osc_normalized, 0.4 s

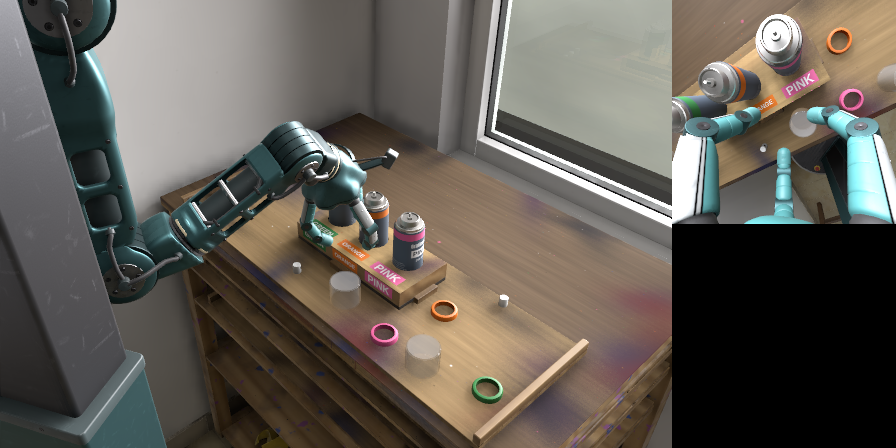R 352 -215 133, 23 -17 -96, -97 2 -23, 62, tips 0 -40 152, 34 20 152, -34 20 153. Base. Camera -454 -481 769, 76 27 -59, 32 -95 -2

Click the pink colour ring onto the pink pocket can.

[-0.254, -0.226, -0.184, 0.135, 0.083, -0.416, 0.16, 0.000, 0.000, 0.000, 0.000, 0.000, 0.000, 0.000, 0.000, 0.000, 0.000, 0.000, 0.000]
